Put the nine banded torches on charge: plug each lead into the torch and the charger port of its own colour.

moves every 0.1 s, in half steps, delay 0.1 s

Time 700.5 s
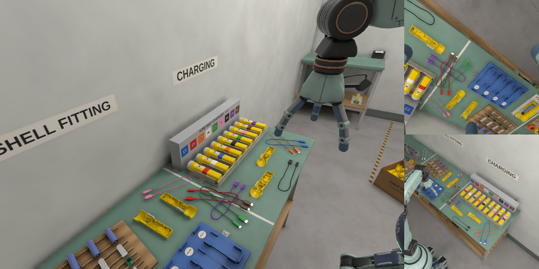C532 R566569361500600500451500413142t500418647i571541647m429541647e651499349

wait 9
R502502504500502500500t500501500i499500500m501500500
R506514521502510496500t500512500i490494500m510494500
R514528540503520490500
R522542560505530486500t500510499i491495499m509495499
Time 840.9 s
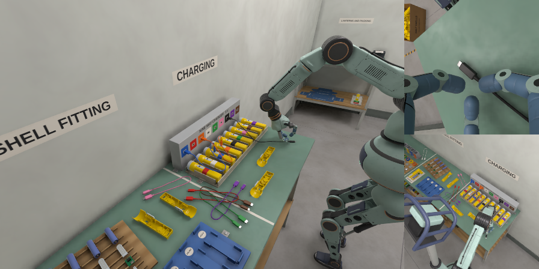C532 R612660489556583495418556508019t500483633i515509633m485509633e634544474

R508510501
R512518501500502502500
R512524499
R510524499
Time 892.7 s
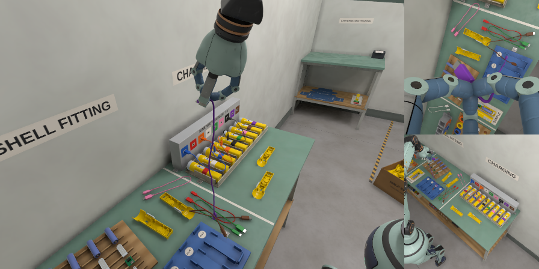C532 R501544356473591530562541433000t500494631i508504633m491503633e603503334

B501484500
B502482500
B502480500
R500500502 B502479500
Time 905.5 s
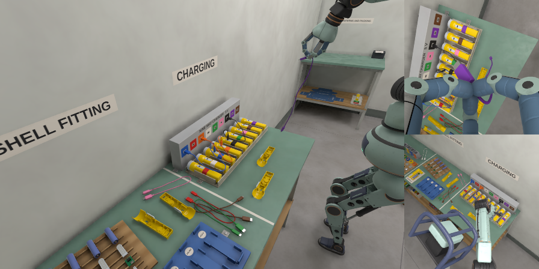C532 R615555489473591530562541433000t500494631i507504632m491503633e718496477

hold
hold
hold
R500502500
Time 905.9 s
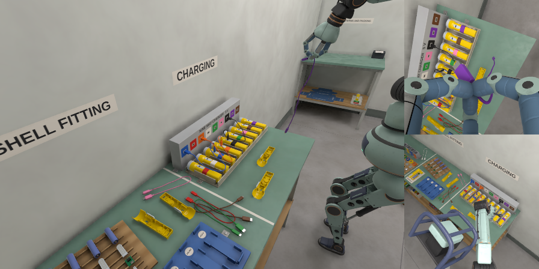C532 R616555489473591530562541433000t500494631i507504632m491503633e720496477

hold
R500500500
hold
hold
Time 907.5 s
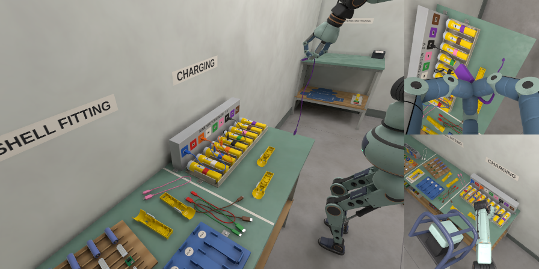C532 R616555489473591530562541433000t500494631i507504632m491503633e720496477

hold
hold
hold
hold
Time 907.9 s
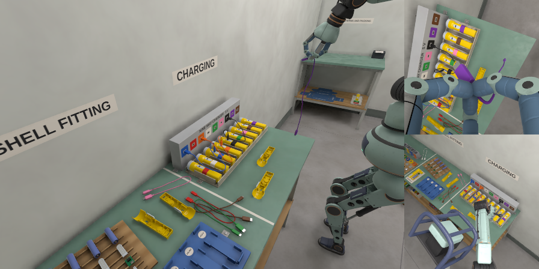C532 R616555489473591530562541433000t500494631i507504632m491503633e720496477

hold
hold
hold
hold
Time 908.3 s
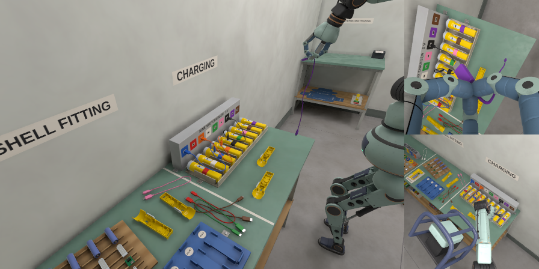C532 R616555489473591530562541433000t500494631i507504632m491503633e720496477

hold
hold
hold
hold
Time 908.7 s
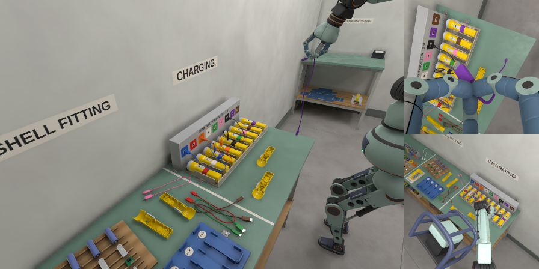C532 R616555489473591530562541433000t500494631i507504632m491503633e720496477

hold
hold
hold
hold
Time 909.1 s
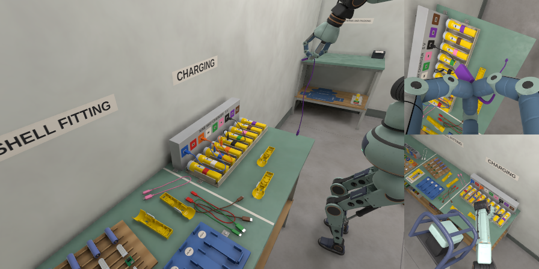C532 R616555489473591530562541433000t500494631i507504632m491503633e720496477

hold
hold
hold
hold
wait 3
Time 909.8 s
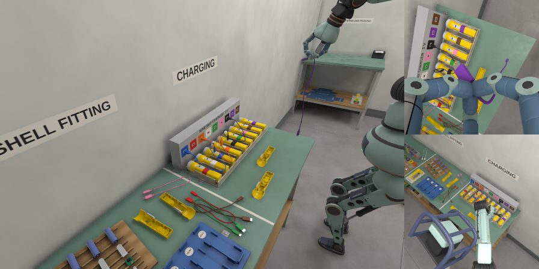C532 R616555489473591530562541433000t500494631i507504632m491503633e720496477

hold
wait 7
R500502500
R500506500
R498508502
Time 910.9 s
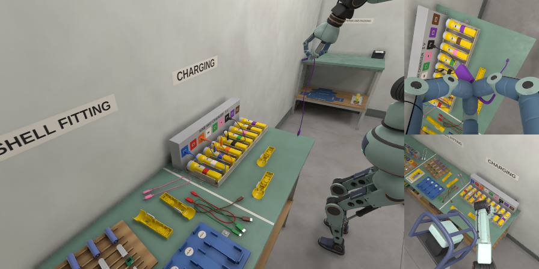C532 R616555489473591530562541433000t500494631i507504632m491503633e720496477

R498514502
R496534504
R491558505502496502500
R485580511504494502500
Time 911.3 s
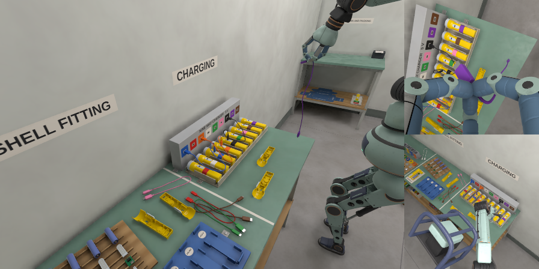C532 R615560489473591530562541433000t500494631i507504632m491503633e719496477

R479592514506492501500
R466602521508490501500
R453604528510488503500
R442596537512486503500
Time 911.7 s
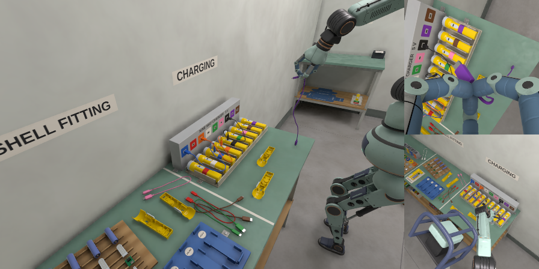C532 R610579492470590532565544438000t500494631i507504632m491503633e712497476

R436588540512484503500
R434582540512484505500
R434578540512486505500
R434576540512486505500
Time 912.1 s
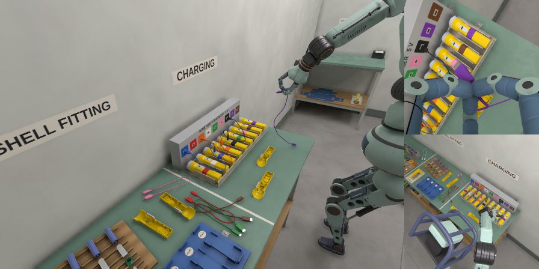C532 R597600501465586536571550450000t500494631i507504632m491503633e694502477

R432576542510486505500
R432576542509486507500
R434578542509488507500
R436576540507490507500
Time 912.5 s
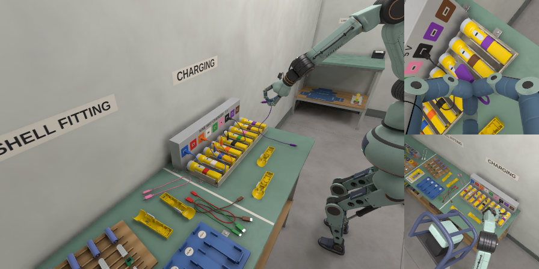C532 R582617510458582538574555461000t500494631i507504632m491503633e677512481

R438572538507494507500
R451560533509496511500
R468544523508498517500
R479530514506500519500
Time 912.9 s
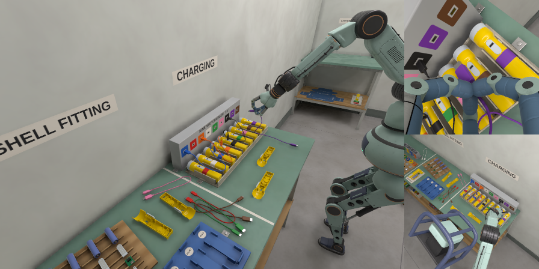C532 R568634518451577541572562469000t500494631i507504632m491503633e661526485

R483524512506500517500
R485522513507500515500
R485522511507500513500
R487518507505500511500
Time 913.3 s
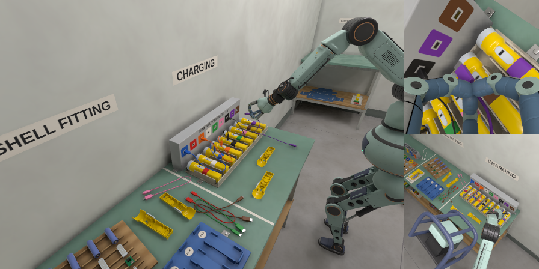C532 R565639521444570544565570472000t500494631i507504632m491503633e658530486

R489516505501500508500
hold
hold
hold
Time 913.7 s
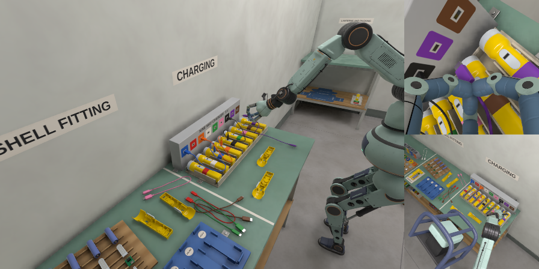C532 R563642522440566545561574473000t500494631i507504632m491503633e655534487

R500500500
hold
hold
hold
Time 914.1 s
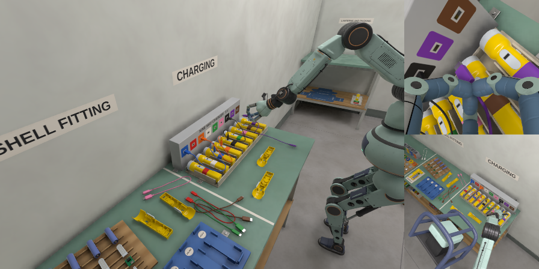C532 R563642522440566545561574473000t500494631i507504632m491503633e655534487

hold
hold
hold
hold
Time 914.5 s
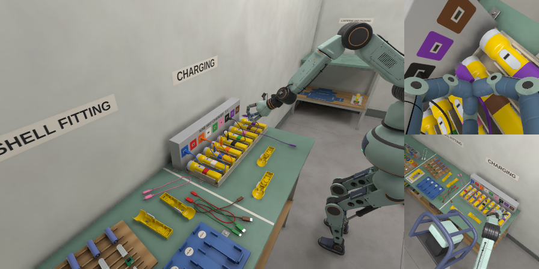C532 R563642522440566545561574473000t500494631i507504632m491503633e655534487

hold
hold
hold
hold
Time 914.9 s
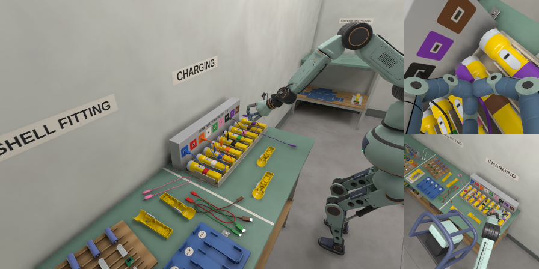C532 R563642522440566545561574473000t500494631i507504632m491503633e655534487

hold
hold
hold
hold
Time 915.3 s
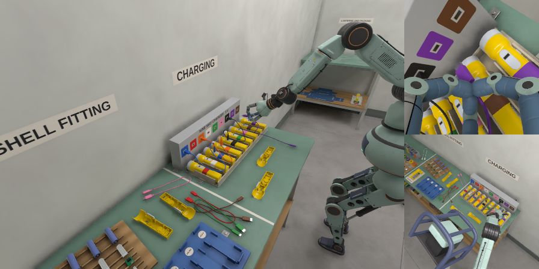C532 R563642522440566545561574473000t500494631i507504632m491503633e655534487

hold
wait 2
R492500503502500500500
R481500506504500502500
R471502507506502503500
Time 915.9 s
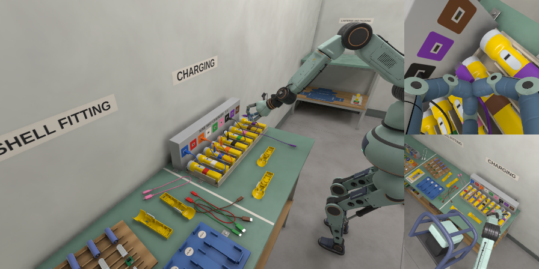C532 R562642522440566545561575473000t500494631i507504632m491503633e655534487

R465502509508502505500
R467500509506502505500
R473498509504502504500
R479500506504500502500
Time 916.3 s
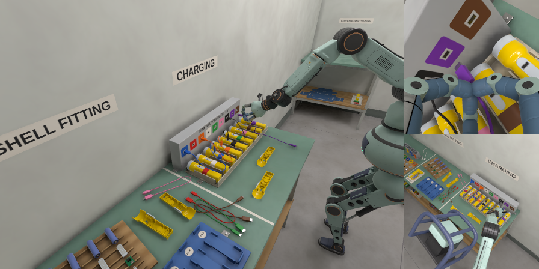C532 R555642524439562549559577476000t500494631i507504632m491503633e652539487

R485500505
R492500501
hold
R500500500
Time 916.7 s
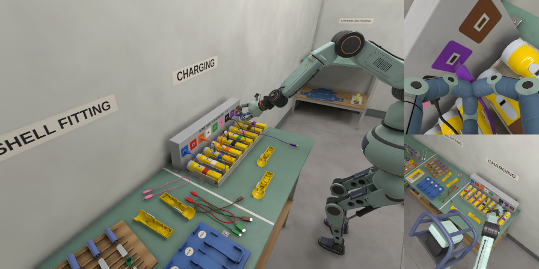C532 R552642525438560550558578477000t500494631i507504632m491503633e650541487

hold
hold
hold
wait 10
R498496504502502502500
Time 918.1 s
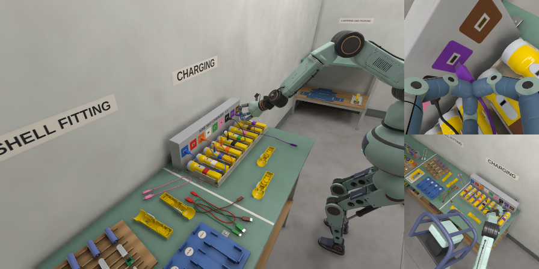C532 R552642525438560550558578477000t500494631i507504632m491503633e650541487

R495492506504504504500
R493496505
R494500503
R494504503
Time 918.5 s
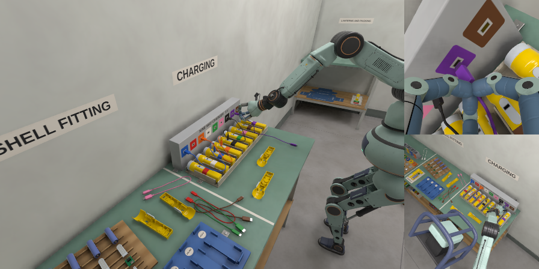C532 R551641526438558552556580477000t500494631i507504632m491503633e650542487

R494504503
R494504503
R492506501
R492504503
